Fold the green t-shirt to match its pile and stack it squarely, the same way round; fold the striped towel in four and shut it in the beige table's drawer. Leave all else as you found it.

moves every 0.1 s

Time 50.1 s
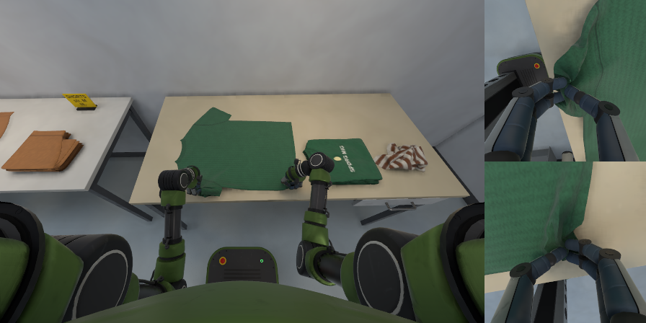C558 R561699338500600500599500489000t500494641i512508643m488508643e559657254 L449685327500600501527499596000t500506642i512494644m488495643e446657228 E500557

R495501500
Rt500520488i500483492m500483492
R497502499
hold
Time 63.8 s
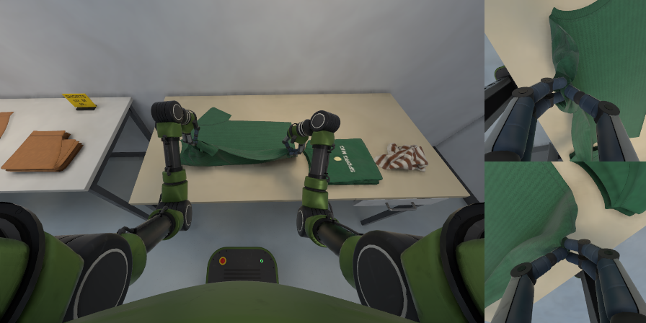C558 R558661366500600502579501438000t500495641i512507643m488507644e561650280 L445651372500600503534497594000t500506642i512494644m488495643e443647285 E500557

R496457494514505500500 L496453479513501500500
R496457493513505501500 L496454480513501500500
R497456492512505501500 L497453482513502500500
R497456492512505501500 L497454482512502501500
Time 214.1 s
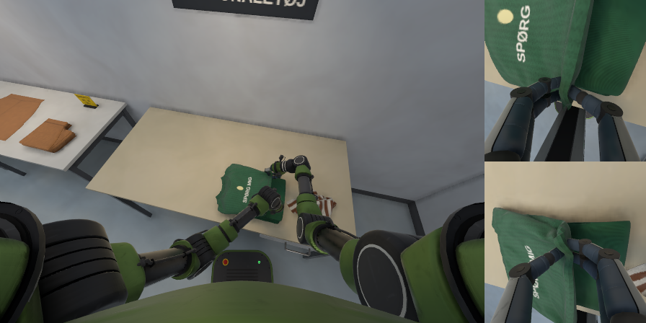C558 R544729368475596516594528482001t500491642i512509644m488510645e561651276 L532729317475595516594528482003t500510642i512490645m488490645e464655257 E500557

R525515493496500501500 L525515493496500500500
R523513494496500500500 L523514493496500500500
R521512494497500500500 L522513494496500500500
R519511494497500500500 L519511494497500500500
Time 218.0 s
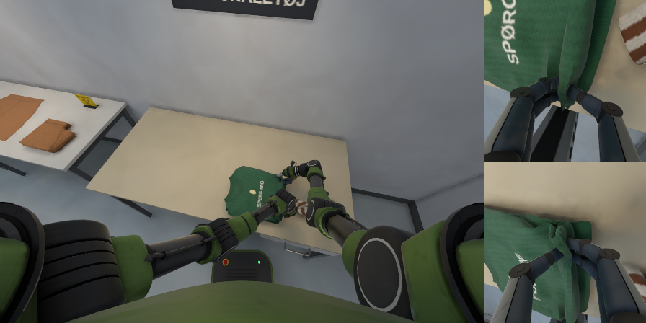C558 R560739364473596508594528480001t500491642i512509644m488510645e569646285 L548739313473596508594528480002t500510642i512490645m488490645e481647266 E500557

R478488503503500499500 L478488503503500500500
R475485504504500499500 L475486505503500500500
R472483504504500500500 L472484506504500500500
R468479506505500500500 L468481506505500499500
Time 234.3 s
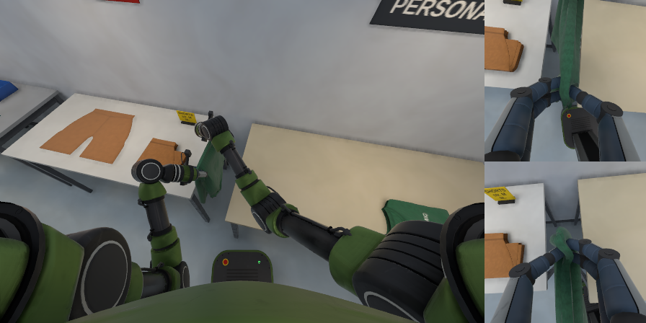C558 R466659386512584553598499479001t500491642i512509645m488510645e525640286 L454659335512584553598500478002t500510642i512490645m488491645e448658238 E500557

hold
hold
hold
hold
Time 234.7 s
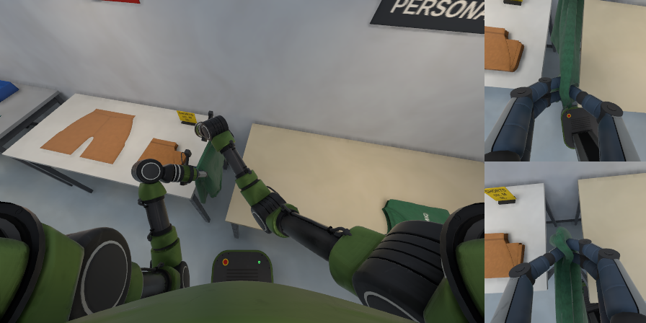C558 R466659386512584553598500479001t500491642i512509645m488510645e524640286 L453659335512584553598500478002t500510642i512490645m488491645e447658238 E500557

hold
hold
hold
hold
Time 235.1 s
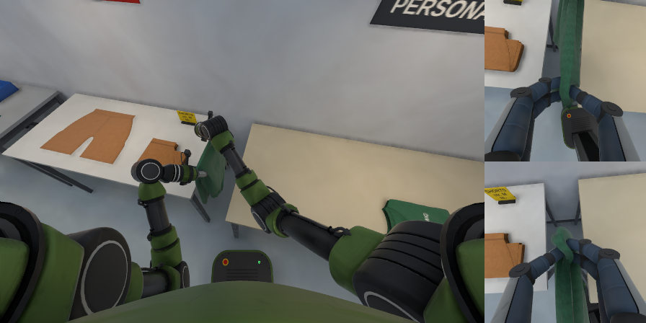C558 R466659386512584553598500479001t500491642i512509645m488510645e524640286 L453659335512584553598500478002t500510642i512490645m488491645e447658238 E500557

hold
hold
hold
hold
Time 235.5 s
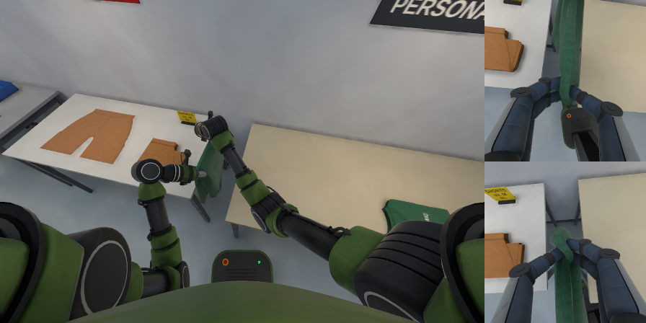C558 R465659386512584553598500479001t500491642i512509645m488510645e524640286 L453659335512584553598500478002t500510642i512490645m488491645e447658238 E500557

hold
hold
hold
hold
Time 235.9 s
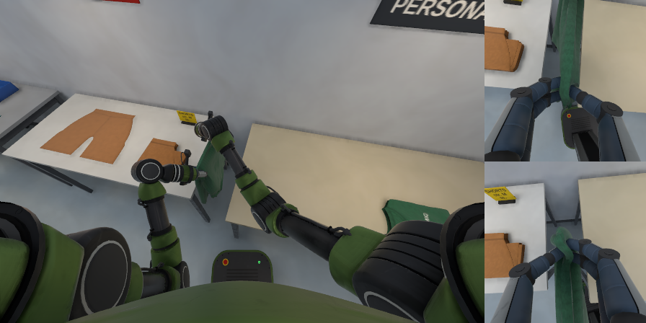C558 R465659386512584553598500479001t500491642i512509645m488510645e524640286 L453659335512584553598500478002t500510642i512490645m488491645e447658238 E500557

hold
hold
hold
hold
hold
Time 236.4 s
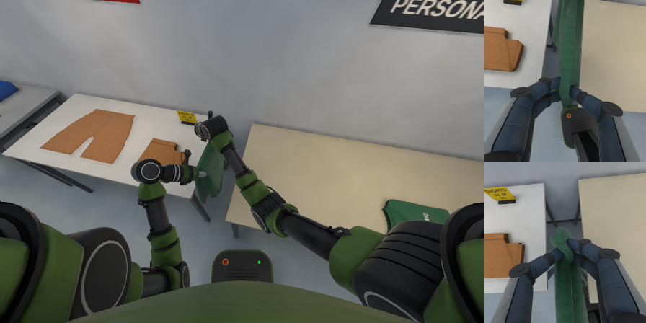C558 R465659386512584553598500479001t500491642i512509645m488510645e524640286 L453659335512584553598500478002t500510642i512490645m488491645e447658238 E500557

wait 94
L501500499
R501503499e500504501 L501503499e500504501
R501509499e500510501 L501509499e500510501
R502517499e500518501 L501517498e500518501
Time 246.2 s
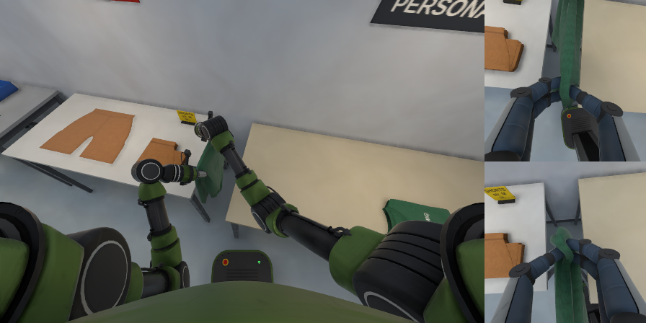C558 R465659386512584553598500479001t500491642i512509645m488510645e524640287 L453659336512584553598500478002t500510642i512490645m488491645e447657238 E500557

R502524499e500524501 L501524498e500524500
R502530499e501527500 L501530498e500527498
R501532499e501528499 L501532499e501527498
R501531499e500527500 L501530499e500527498
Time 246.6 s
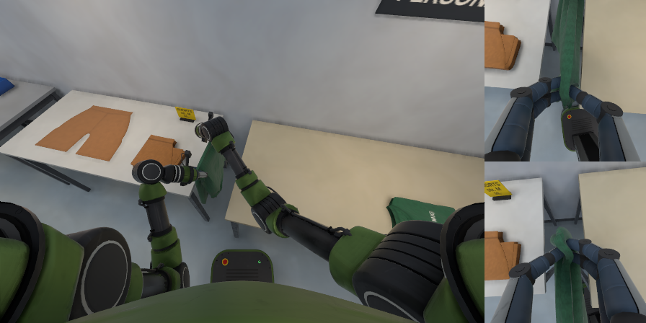C558 R466660386512584553598500479001t500491642i512509645m488510645e524639286 L453661335512584553598500478002t500510642i512490645m488491645e447657237 E500557

R501528498e500527500 L502528498e500527500
R501526498e500527501 L502526498e500527501
R501524499e500527501 L501525498e500528502
R501526499e500527501 L501526499e500528501
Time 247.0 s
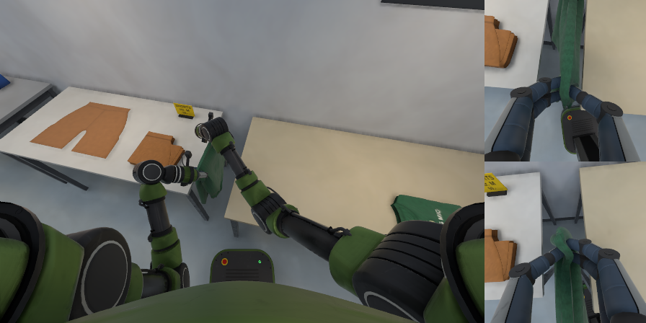C558 R466661386512584553598500479001t500491642i512509645m488510645e524639286 L453661335512584553598500478002t500510642i512490645m488491645e447657237 E500557

R501527499e500527501 L501527499e500528501
R501527499e500527501 L501527499e500528501
R501526499e500527501 L501525498e500528502
R501525499e500527501 L501525498e500528502
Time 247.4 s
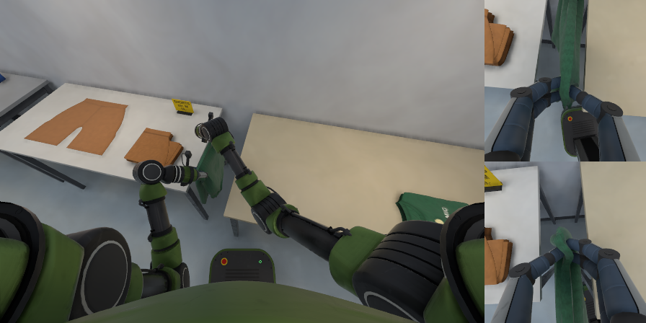C558 R466661386512584553598500479001t500491642i512509645m488510645e524639286 L453661335512584553598500478002t500510642i512490645m488491645e447657237 E500557

R501526499e500527501 L501526498e500528501
R501527499e500527501 L501527499e500528501
R501526499e500527501 L501526499e500528502
R501522499e499526502 L501522499e499528504
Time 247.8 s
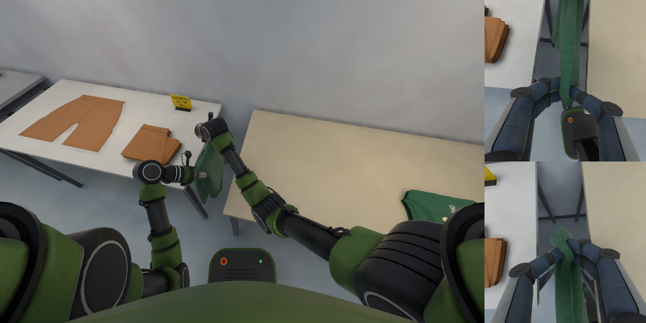C558 R465660386512584553598500479001t500491642i512509645m488510645e524639286 L453661336512584553598500478002t500510642i512490645m488491645e447657237 E500557

R501515499e499521502 L501515498e499523505
R501508499 L501508498
hold
hold
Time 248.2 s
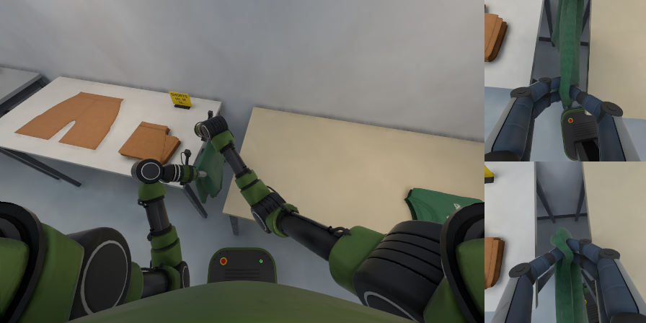C558 R465659386512584553598500479001t500491642i512509645m488510645e524640286 L453659335512584553598500478002t500510642i512490645m488491645e447658238 E500557

hold
hold
L501499499
R502507501498500501500 L501507500498500501500
R503521503495500503500 L502520502494500503500
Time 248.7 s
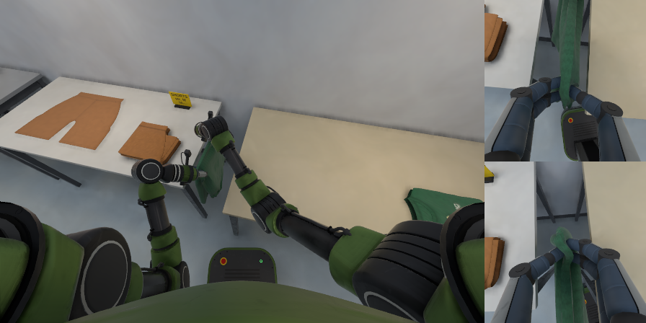C558 R465659386512584553598500479001t500491642i512509645m488510645e524640287 L453659335512584553598500478002t500510642i512490645m488491645e447658238 E500557

R503534504491500504500 L503533503491499504500
R503541505489499506500 L504540504489499506500
R503543505489499507500 L503543504489499506500
R503543504489498507500 L502543504488499507500
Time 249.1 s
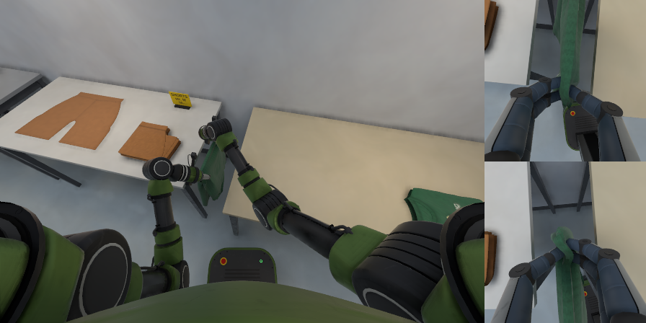C558 R466672388507590543598503479001t500491642i512509645m488510645e526639289 L454672337507590543598503479002t500510642i512490645m488491645e446658239 E500557

R503543504489498508500 L502542504488498507500
R502541504489498508500 L502541504488498508500
R503540504489498509500 L503540504489498508500
R503539504489498509500 L503539504490498509500
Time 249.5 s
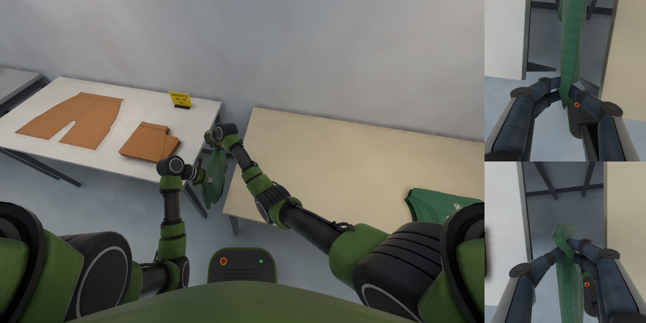C558 R466686389498595531598508481000t500492642i512509645m488509645e527637293 L454686338498595530598508480002t500510642i512490645m488490645e446658243 E500557

R505537503489499509500 L505537503490499509500
R507534503490499509500 L506534502491499509500
R509530501491499509500 L509530501492499509500
R511526500493499509500 L511527500493499509500
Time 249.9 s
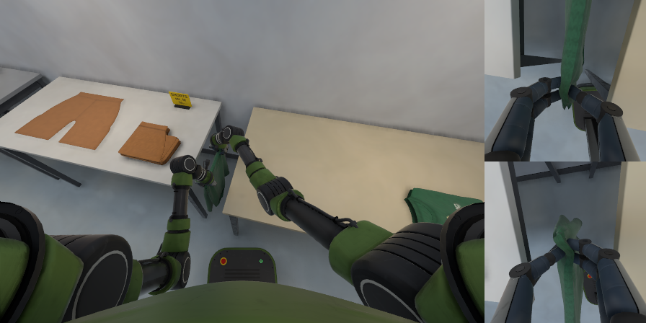C558 R468699390488597519597516481000t500492642i512509645m488509645e529633299 L456698339488597519597516481002t500510642i512490645m488490645e446658247 E500557

R514522499494499509500 L514522500494499508500
R516518499495499508500 L516519498495499508500
R519514497496500508500 L518515497496499507500
R521511496496500507500 L521512496496500507500
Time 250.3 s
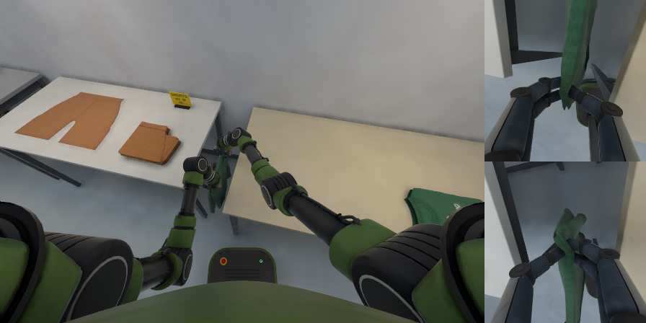C558 R472706390479597512595524480000t500492642i512509645m488509645e532632302 L460706339478597512595524480002t500509642i512490645m488490645e447658250 E500557

R524509495497500506500 L524508495497500506500
R526506494498499506500 L526506494498500506500
R528504493498500505500 L528504493499500505500
R530502493499500505500 L529503493499500504500
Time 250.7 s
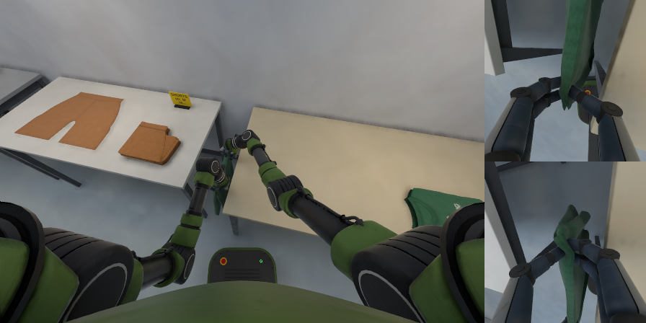C558 R480708388472596509593529480000t500492642i512509645m488509645e537635300 L468708337471595509593530480002t500509642i512490645m488490645e448657251 E500557

R531501492499500505500 L530501493499500504500
R532500492499500504500 L531500493499500504500
R532500492499500503500 L532499492
R532499492 L532499492
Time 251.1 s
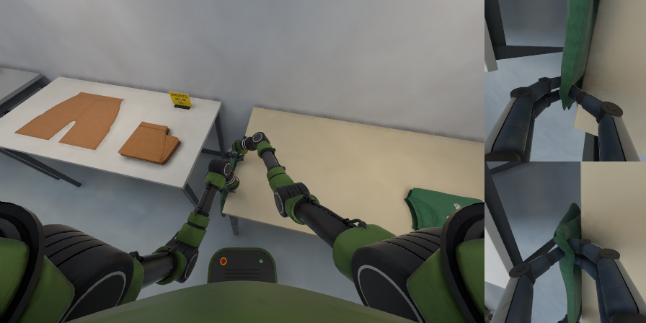C558 R490709386467594508592534479000t500492642i512509645m488509645e543639296 L478709335467594508592534479002t500509642i512490645m488490645e450657253 E500557

R532499492 L532500491
R532499491 L533500491500500500500
R533500491 L533500491
R533500491 L534499492
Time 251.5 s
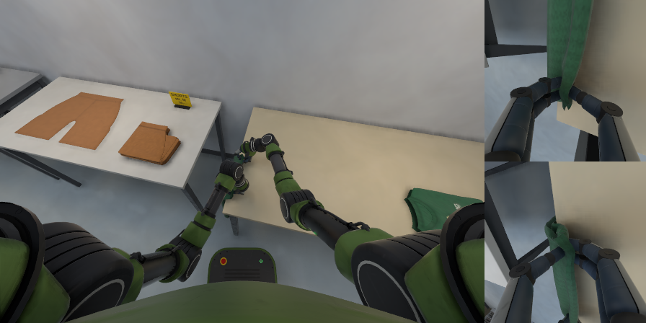C558 R500709384467594508592534479000t500492642i512509645m488509645e548643292 L489709333466594508591535479002t500509642i512490645m488490645e452657255 E500557

R534500491 L533499492
R534499492 L533499492
R533499491 L532500491500500499500
R533499492 L533499492
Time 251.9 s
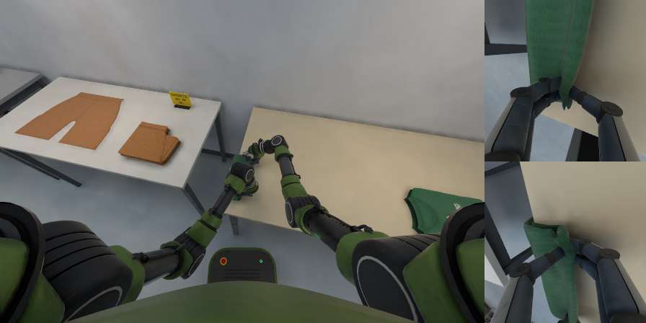C558 R511709381467594508592534479000t500492642i512509645m488509645e552646288 L499709331466594508591535479002t500509642i512490645m488490645e455656257 E500557

R532499492 L533499491
R533500491 L533499491
R533499492 L533499492
R533499492 L532500492
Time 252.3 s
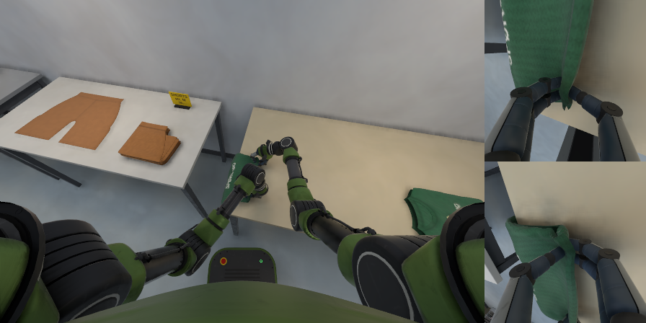C558 R522709379467594508592534479000t500492642i512509645m488509645e556647285 L510709328467594508592534479002t500509642i512490645m488490645e459655259 E500557

R532499491 L532500491
R532500491 L532499491
R527500493 L527499492
R517499495
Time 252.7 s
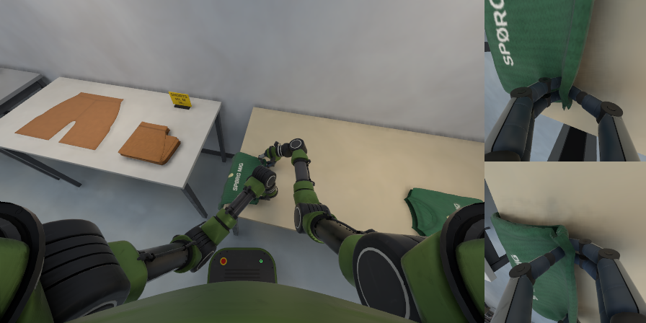C558 R533709377467594508592534479000t500492642i512509645m488509645e559648283 L521709326467594508592534479002t500509642i512490645m488490645e464654261 E500557

hold
L501500499
hold
hold
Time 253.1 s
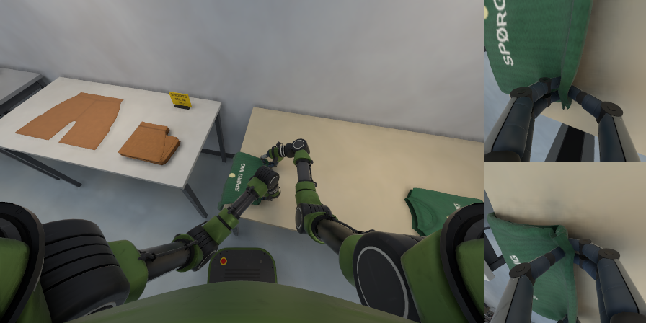C558 R535709376467594508592534479000t500492642i512509645m488509645e560648283 L522709325467594508592534479002t500509642i512490645m488490645e465654262 E500557

hold
hold
R499499500 L499499499
R498499500 L498500499
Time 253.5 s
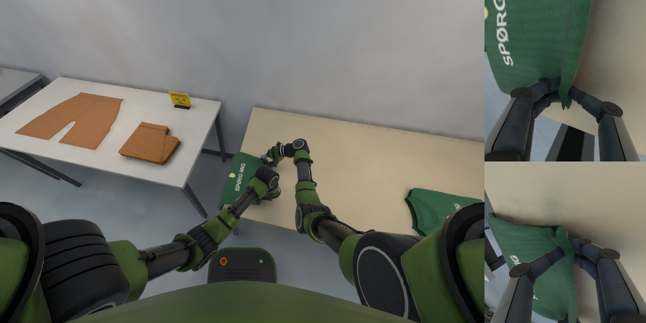C558 R534709376467594508592534479000t500492642i512509645m488509645e560648283 L522709325467594508592534479002t500509642i512490645m488490645e465654262 E500557

hold
hold
hold
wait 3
L499499500 B500498500
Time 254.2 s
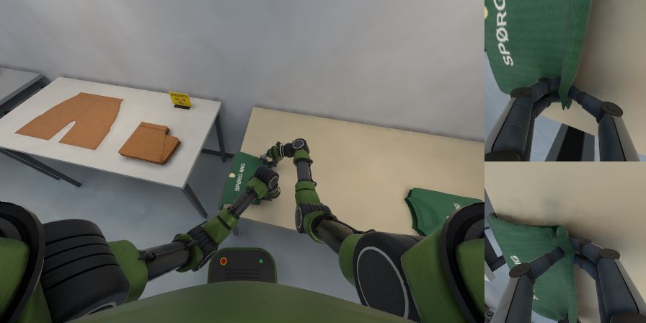C558 R534709376467594508592534479000t500492642i512509645m488509645e560648283 L522709325467594508592534479002t500509642i512490645m488490645e464654262 E500557

B499492500
B498482500
B496470501
L504499498500500501500 B495459501
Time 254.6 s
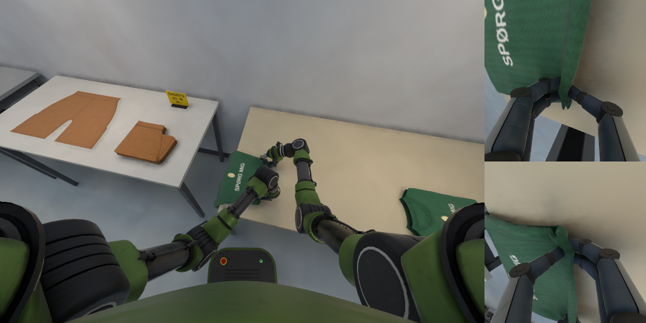C558 R535709376467594508592534479000t500492642i512509645m488509645e560648283 L523709325468594508592533479002t500509642i512490645m488490645e465654262 E500557

B494451501
B493444500
B492439501
B492436501
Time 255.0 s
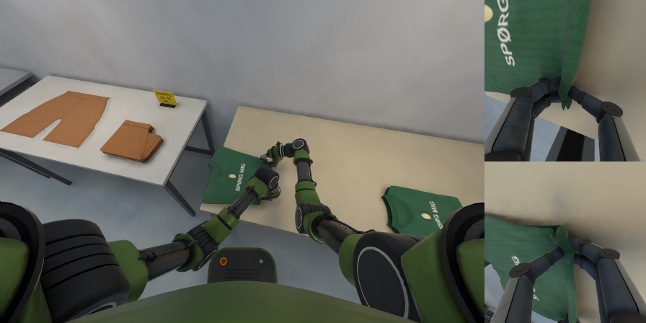C558 R534709376467594508592534479000t500492642i512509645m488509645e557648283 L522709325467594508592534479002t500509642i512490645m488490645e461654262 E500557

B493436501
B493438501
L499500500 B493442501
B493447501
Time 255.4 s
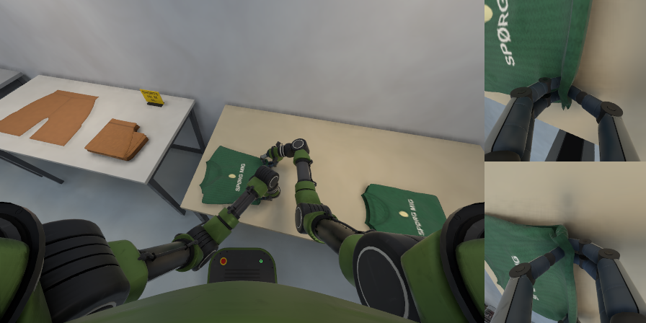C558 R534709376467594508592534479000t500492642i512509645m488509645e556648283 L522709325466594508592535479002t500509642i512490645m488490645e461654262 E500557

B494454501
B496463501
B497474500
B498485500
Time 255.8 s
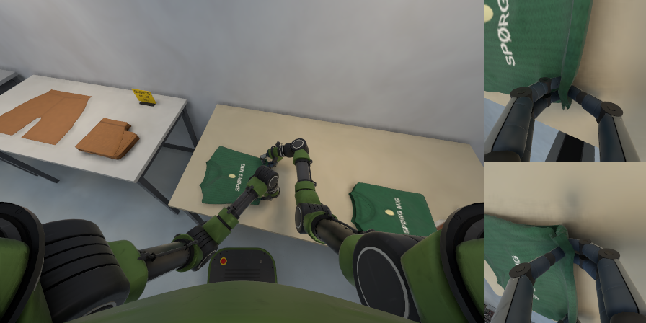C558 R533709377467594508592534479000t500492642i512509645m488509645e557648284 L521709326466594508591535479002t500509642i512490645m488490645e462654262 E500557

hold
hold
hold
hold
